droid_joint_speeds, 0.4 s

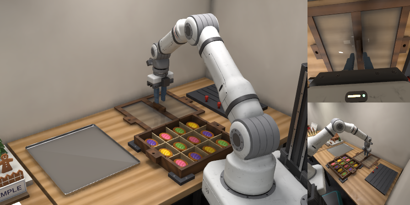R joints 83 53 73 1 55 -16, 138 -658 64, 1 1 -100, -93 -38 -1, 25. Torso joints 540. Base. Camera 611 861 869, -25 -85 -46, -96 28 1

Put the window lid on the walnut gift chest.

[-0.01, 0.04, -0.07, 0.00, 0.05, 0.01, 0.80, 0.000, 0.000, 0.000, 0.000]
